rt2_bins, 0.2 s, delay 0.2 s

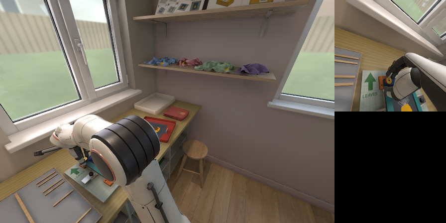R 695 99 866, -1 -1 -100, 97 -25 -1, 38, tips 22 37 177, 34 96 178, 9 96 178, -14 57 94, -30 55 85. Base. Camera 8 95 1452, 64 -59 -49, -68 -73 0

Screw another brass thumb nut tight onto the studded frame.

0 128 128 128 127 128 158 185 128 128 128 128 128 128 128 128 128 128 128 128 128 128 128 128 128 128
